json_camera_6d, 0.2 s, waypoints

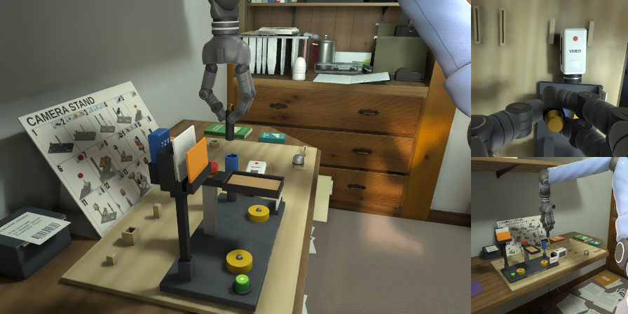R -17 -105 821, 3 92 39, 97 8 -25, 7, tips 0 -16 176, 15 16 178, -15 12 177. Base. Camera 461, 0 -92 -39
{"arm": {"position": [-0.017, -0.105, 0.821], "rotation": [0.260, -0.383, 0.886, 0.965, 0.077, -0.250], "gripper": 0.007, "thumb": [0.000, -0.016, 0.176], "index": [0.015, 0.016, 0.178], "middle": [-0.015, 0.012, 0.177]}, "base": [0.000, 0.000, 0.000]}

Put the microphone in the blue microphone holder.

{"arm": {"position": [-0.015, -0.084, 0.788], "rotation": [0.260, -0.374, 0.890, 0.965, 0.071, -0.251], "gripper": 0.000, "thumb": [0.000, 0.006, 0.165], "index": [0.015, -0.002, 0.170], "middle": [-0.015, -0.004, 0.170]}, "base": [0.000, 0.000, 0.000]}
